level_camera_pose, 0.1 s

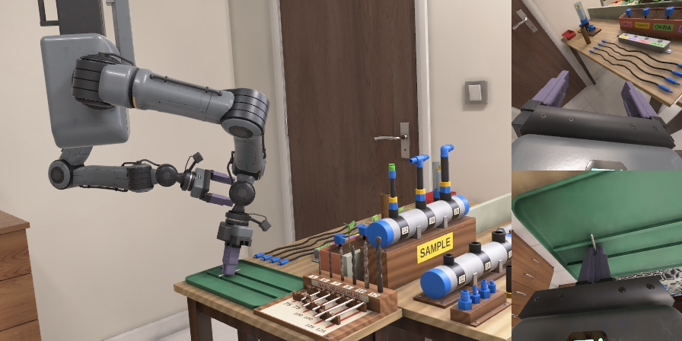R -110 491 1462, -25 95 -19, 60 0 -80, 3. L -106 337 1776, 92 35 17, -3 50 -87, 94. Base. Camera 1294, -1 15 99, 100 7 0
R473623615475595481560500420003 L473584694592535517497550413094 B500500500

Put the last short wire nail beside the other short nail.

R472623615475595481560500420000
